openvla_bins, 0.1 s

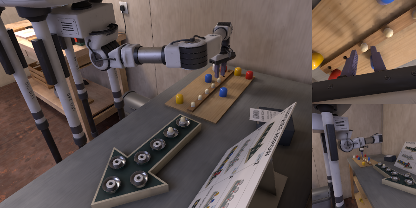R 323 -150 1128, 8 82 56, -86 34 -39, 30. Base. Camera 597, -7 -82 -56

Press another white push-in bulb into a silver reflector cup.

128 128 128 128 128 128 69 128 128 128
